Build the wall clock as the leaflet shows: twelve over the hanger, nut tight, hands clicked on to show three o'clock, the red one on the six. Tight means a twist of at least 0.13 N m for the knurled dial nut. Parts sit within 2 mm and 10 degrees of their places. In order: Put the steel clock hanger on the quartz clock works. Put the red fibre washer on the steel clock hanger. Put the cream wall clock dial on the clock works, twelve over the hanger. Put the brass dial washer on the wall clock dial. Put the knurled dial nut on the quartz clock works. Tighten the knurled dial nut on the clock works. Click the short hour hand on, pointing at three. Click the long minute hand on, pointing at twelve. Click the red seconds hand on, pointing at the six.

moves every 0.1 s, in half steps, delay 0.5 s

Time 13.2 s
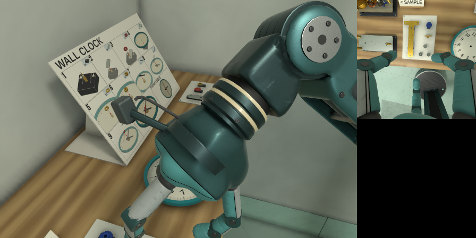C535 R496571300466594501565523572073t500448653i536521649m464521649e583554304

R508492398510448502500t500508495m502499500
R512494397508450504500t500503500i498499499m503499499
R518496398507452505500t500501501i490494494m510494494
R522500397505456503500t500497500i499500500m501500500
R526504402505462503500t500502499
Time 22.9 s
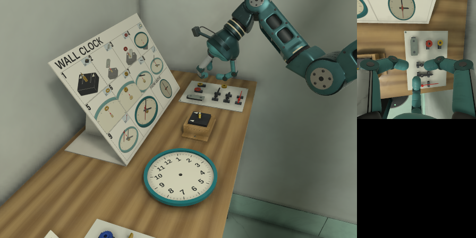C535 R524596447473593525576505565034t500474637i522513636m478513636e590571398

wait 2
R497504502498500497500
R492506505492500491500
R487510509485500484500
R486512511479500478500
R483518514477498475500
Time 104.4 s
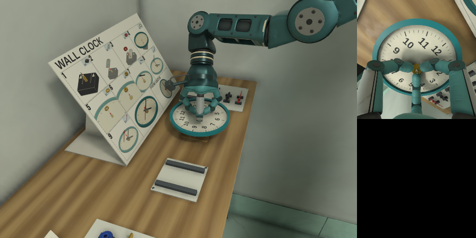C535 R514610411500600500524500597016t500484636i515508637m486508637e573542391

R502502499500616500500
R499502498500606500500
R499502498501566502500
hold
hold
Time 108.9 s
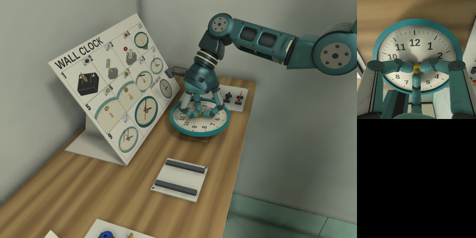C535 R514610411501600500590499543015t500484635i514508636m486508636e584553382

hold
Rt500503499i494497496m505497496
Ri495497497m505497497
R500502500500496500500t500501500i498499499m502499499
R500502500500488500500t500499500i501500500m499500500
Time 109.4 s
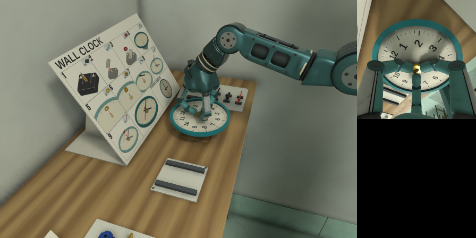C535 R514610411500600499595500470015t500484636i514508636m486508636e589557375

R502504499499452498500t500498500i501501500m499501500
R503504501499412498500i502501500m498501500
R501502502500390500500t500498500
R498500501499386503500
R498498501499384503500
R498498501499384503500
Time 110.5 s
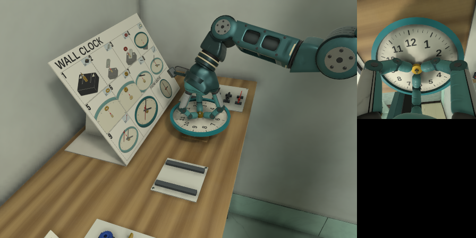C535 R514610411500600500573500568020t500482636i516509636m485509636e580548387

R500498500500446500500
R502500499500468500500
R502500499500488500500
hold
hold
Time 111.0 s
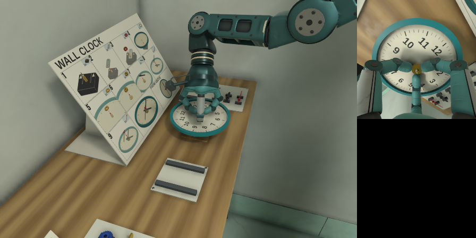C535 R514610411499600499497501600021t500481636i516509636m484509636e565532394

R500500500
hold
R500500500500502500500t500505500i496498500m504498500
R500500500500506500500
R501500502500526500500t500505500i496498500m504498500
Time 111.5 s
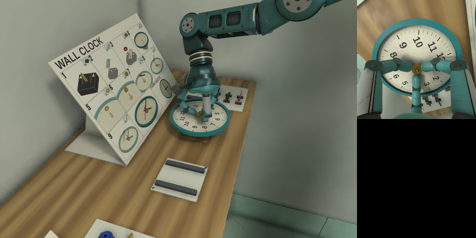C535 R514610411499600499477500597021t500481636i516509636m484509636e562526396

R500500500500554500500t500500499i499499499m501499499
R502502499499574498500t500502498i496498497m504498497
R502502499499590498500t500502497i495497496m505497496
R500502500500606500500i496498497
R502502499500614500500m504498497
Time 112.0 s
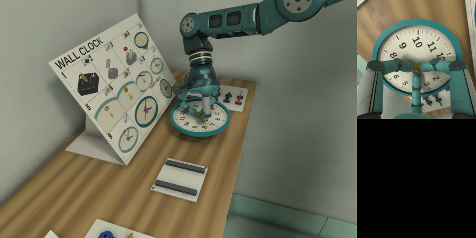C535 R514610411499600500478500598016t500485637i515509637m485508637e562527396

R502502499500616500500t500502499
R502502499500616500500
R500502500500618500500t500503499i496497497m505497497
R500502500500618500500
R500502500502614499500t500504498i494497496m506497496
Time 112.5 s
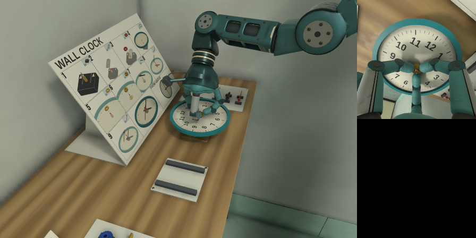C535 R514610411500600500554500584015t500485636i514508636m486508636e579547387

R500502500503582501500
R500502500503538501500
R500502500501510502500
hold
hold
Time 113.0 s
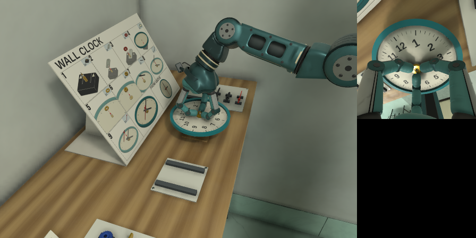C535 R514610411501600499600500507015t500485636i514508636m486508636e587555378

R500502500502496499500t500502499i497498498m503498498
R500502500501492497500t500499500i501500500m499500500
R500502500499460498500
R500502500500418500500t500498500i502501500m498501500
R500502500500392500500t500498500
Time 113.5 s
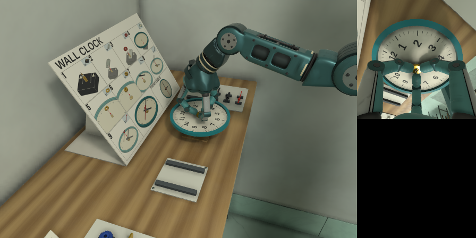C535 R514610411499600499595501470015t500485636i514508636m486508636e589557375

R500502500498386501500
R501500502499384503500
R498498501499384503500
R498498501501384502500
R498498501500386500500
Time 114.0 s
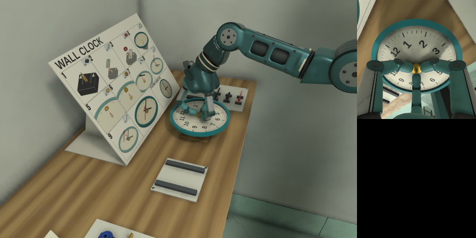C535 R514610411500600500600500498017t500483636i515509636m486508636e588556377

R500498500500400500500
R499498498498422501500m499500500
R500500500500438500500t500499500
R501500502500444500500t500499501
R500500500500460500500
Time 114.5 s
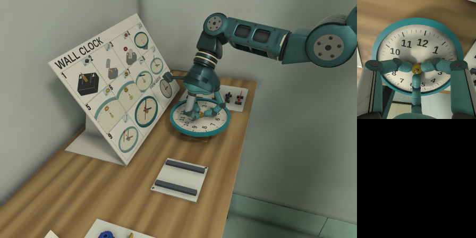C535 R514610411500600500543500590020t500482636i516509636m484509636e574542390

hold
R502500499
hold
R503500501500500500500
hold
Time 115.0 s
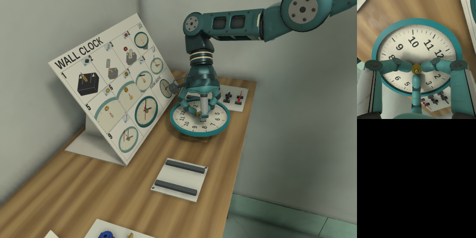C535 R514610411499600500480500598021t500481636i516509636m484509636e561526396

R500500500t500502500i499499501m501499501
R500500500500504500500t500505500i496498501m504498501
R500500500500508500500t500505500i496498500m504498500
R500502500500532500500t500505500i495497500m505497500
R500500500499560498500t500500499i498499498m502499498
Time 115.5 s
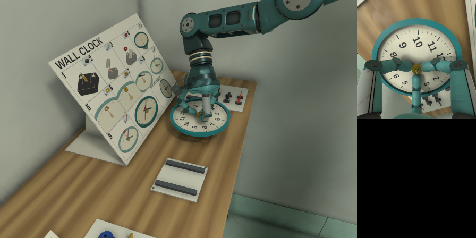C535 R514610411499600499477500597021t500481637i516509636m484509636e561526396

R502502499499576498500t500502497i495497496m504498496
R502504499500592500500m505497496
R500502500500606500500m504498497
R502502499500616500500m505497497
R502502499500618500500t500503499i494496496
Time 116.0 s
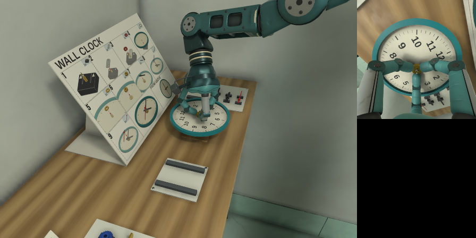C535 R514610411500600500492500600015t500485637i514508638m486508638e567534394

R502502499500616500500m506496496
R502502499500616500500t500504498i493496495m507496495
R502502499500618500500
R502502499500612500500
R500500500501574502500
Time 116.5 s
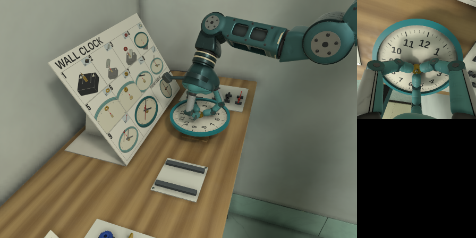C535 R514610411500600500573500568015t500485635i514508637m486508636e582551385

R500500500503530501500
hold
hold
R500500500500496500500t500503499i494496496m506497497
R502502499500486500500t500501500i498499499m502499499
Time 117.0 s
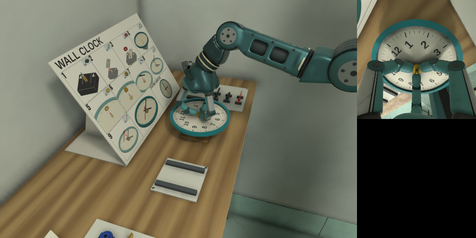C535 R514610411500600499597500476015t500485635i514508637m486508636e589557375

R502502499500450500500t500499500i501500500m499500500
R502502499499410498500i501501500m499501500
R502502499500388500500t500498500i502501500m498501500
R501502502501384502500t500498500i502501500m498501500
R499500503499384503500
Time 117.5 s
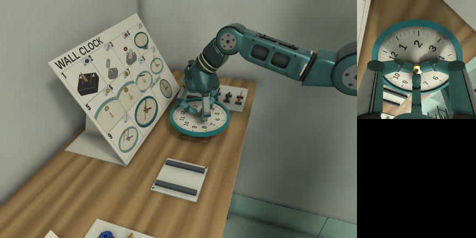C535 R514610411500600500596500472015t500485636i514508637m486508636e589557375

R498500501498384501500
R498498501500384500500
R498498501500388500500
R499498498498408501500
R500498500498430501500
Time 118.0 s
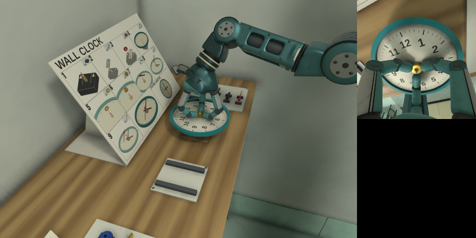C535 R514610411500600500585500553020t500482636i516509637m484509636e582551384

R500500500500440500500t500500501
R500500500502446499500
R502500499500466500500t500499501
hold
hold
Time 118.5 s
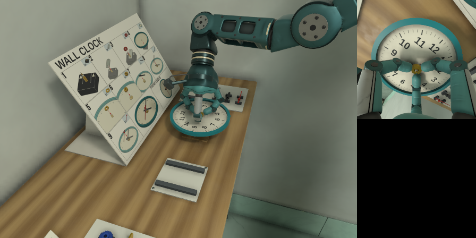C535 R514610411500600499508501600021t500482636i516509637m484509636e568535394

hold
hold
R500500500500504500500t500503500i497498500m502499500
R500500500500512500500t500505500i495497500m504498500
R500500500502534499500t500505500
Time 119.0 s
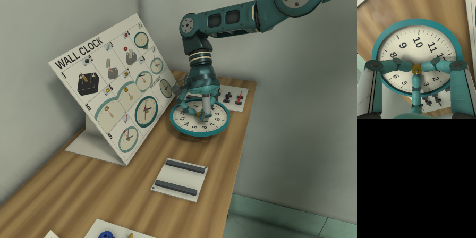C535 R514610411500600499477501597021t500481637i516509637m484509636e561525396

R502500499500558500500t500502500i498499500m501500500
R502502499500574500500t500501498i497499498m503498498
R500502500500590500500t500502497i495497496m505497496
R500502500500606500500
R502504499500616500500m504498497
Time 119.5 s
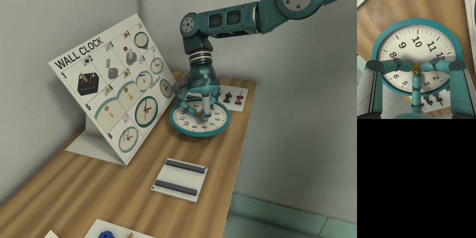C535 R514610411500600500483500599016t500484637i514508637m486508637e564530395

R502502499498618501500
R502502499500616500500t500503499i495497496m505497497
R502502499500616500500i494497495m506497496
R502502499500618500500
R502502499500612500500t500504498i493496495m506496496
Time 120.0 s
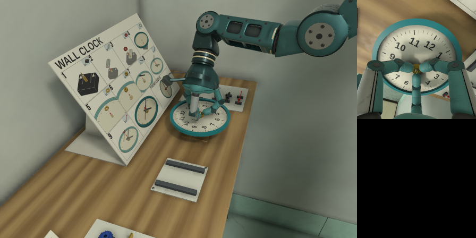C535 R514610411500600500557500582015t500484636i513508637m486508636e579548387

R499502498501576502500
hold
hold
R500502500
Rt500503498i494497496m505497496
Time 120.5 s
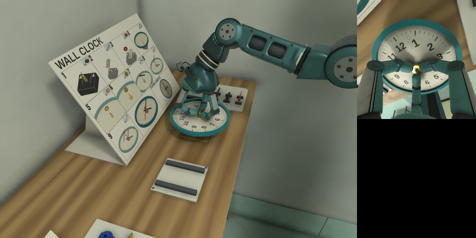C535 R514610411501600499600500503015t500484636i514508637m486508636e588556378

R500502500500498500500t500501500i498499499m502499499
R500502500500490500500t500499500i501500500m499500500
R502502499499454498500i501501500m499501500
R502504499501412497500t500497500i502501500m498501500
R500502500500390500500m498501500
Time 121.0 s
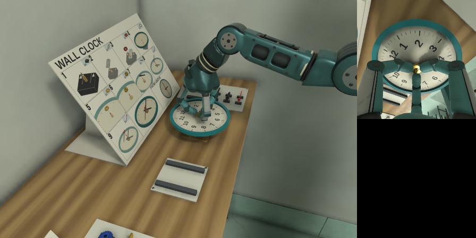C535 R514610411499600499596500470015t500484636i514508637m486508636e589557375

R498500501499384503500
R498498501499384503500i501501500
R498500501499384503500
R498498501500384500500t500501500
R498498501500386500500
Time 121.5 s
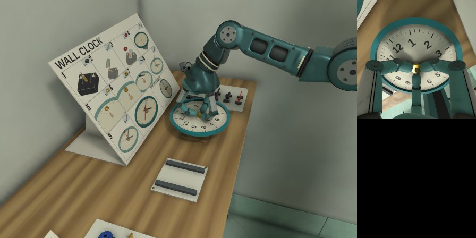C535 R514610411501600500599499512018t500482636i515509636m485509636e588556378

R500498500498404501500
R500500500498426501500
R500500500500438500500t500499500m499500500
R500500500500446500500
R502498499500466500500
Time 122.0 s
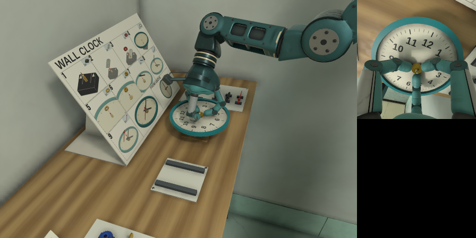C535 R514610411500600500530500595021t500482636i517510637m484509636e573541391

R502498499500486500500
hold
hold
hold
hold
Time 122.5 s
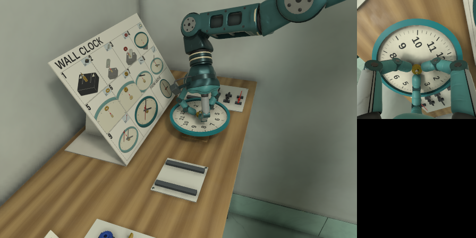C535 R514610411499600499479501598021t500481636i517510637m484509636e562527396

R500502500500504500500t500502501i498499500m502499501
R500502500500512500500t500505501i495497500m504498501
R500502500502538499500t500505500m504498500
R502500499499562498500t500505500i499500500m500500499
R503502498499576498500t500500499i499499499m502499498
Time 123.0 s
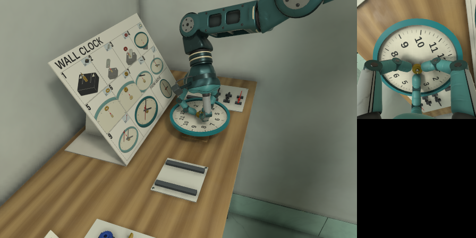C535 R514610411499600499476501597022t500481636i517510637m484509636e561525396

R502502499500592500500t500502498i496498497m505497497
R500502500500608500500i494497496m506497497
R501502502500616500500
R502504499500618500500
R502504499500618500500t500503498
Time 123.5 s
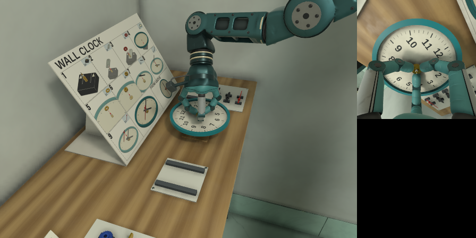C535 R514610411500600499515500599016t500485637i515508637m485508636e569537393

R501504497500616500500t500504498i494497497m506497497
R502504499500616500500t500505497i493496496m507496496
R500504500500610500500
R500504500501572502500
hold
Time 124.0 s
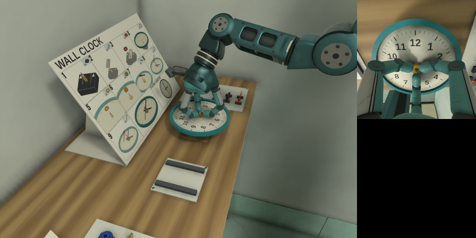C535 R514610411501600499591500541015t500484636i514508636m486508636e584553382

R500504500502506499500
hold
hold
R500504500500498500500t500504498i495496497m505497496
R500504500500486500500t500501499i498499499m502499499
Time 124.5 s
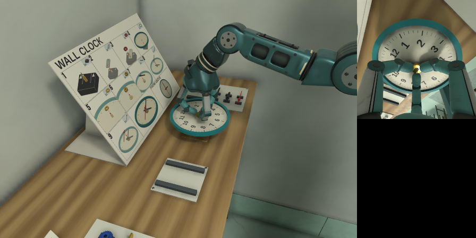C535 R514609411499600499596501471015t500484636i514508636m487508636e589557375

R502504499500448500500t500499500i501500500m499500500
R502504499499410498500t500498500i501501500m499501500
R500504500500388500500t500498500i502501500m498501500
R498502501498384501500t500498500i502501500m497501500
R498502501498384501500i502501500
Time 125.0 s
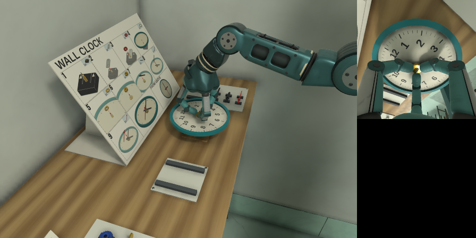C535 R514609411499600500597500474015t500484636i514508636m487508636e589557375

R499500503501384502500t500499500
R499498503501384502500
R500498500498388501500
R499498498498408501500
R500500500500430500500
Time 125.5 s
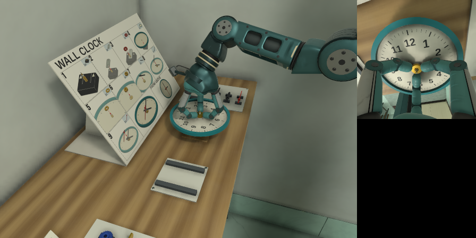C535 R514610411501600499579500562020t500481636i516509636m484509636e582551385

R500500500500442500500
R500498500500448500500
R502498499500464500500
hold
hold
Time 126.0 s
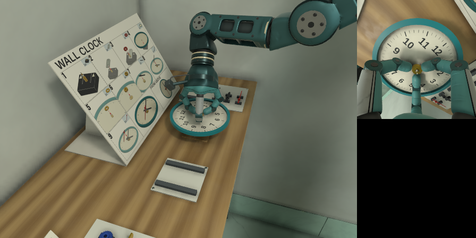C535 R514610411500600500508500600022t500481636i517510636m484509636e570538393

hold
hold
R500500500500504500500t500502500i498499500m502499500
R500502500500512500500t500505500i496498500m504498500
R500502500500538500500t500505500
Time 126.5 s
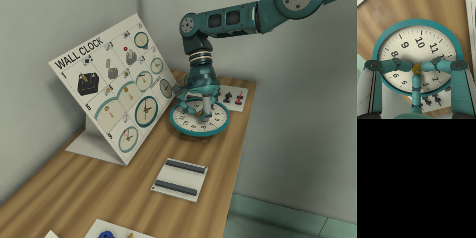C535 R514610411500600500476500597022t500481636i517510636m484509636e561526396

R500500500500564500500t500504500i499500500m501500500
R502500499499580498500t500499500i499499499m501499499
R500502500500596500500t500501498i496498497m504498497
R500502500500610500500t500502498i495497497m505497497
R502502499500616500500
R502504499500616500500
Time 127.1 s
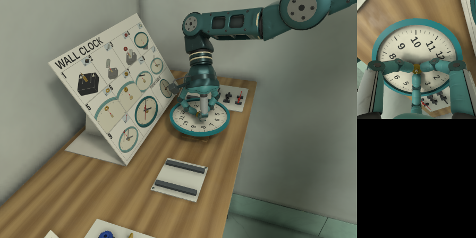C535 R514610411500600500501500600016t500485637i515509637m486508637e567535394

R500504500500616500500t500503498m505497497
R500504500500616500500t500504498i495497497
R500504500500618500500t500505497i494496496m506497496
R500504500501606502500
R500504500503566501500
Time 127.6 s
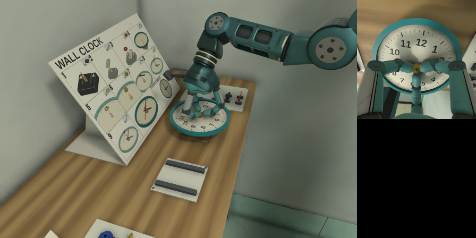C535 R514610411501600500576500565015t500484636i514508636m487508636e580549387

R500504500503526501500
hold
hold
R501504502499496498500t500503498i495497497m504497497
R501504502499486498500t500501499i499499499m501499499
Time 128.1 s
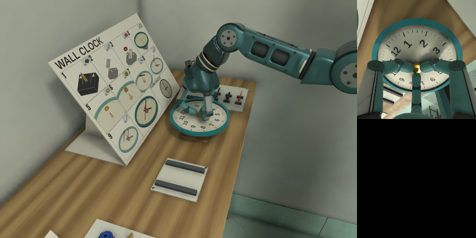C535 R514610411499600499596500472015t500484636i514508636m487508636e589557375

R503504501501448497500t500499500i501500500m499500500
R503504501502410499500t500498500i501501500m499501500
R501502502500388500500t500498500i502501500m498501500
R498502501498384501500t500498500
R498500501498384501500i502501500
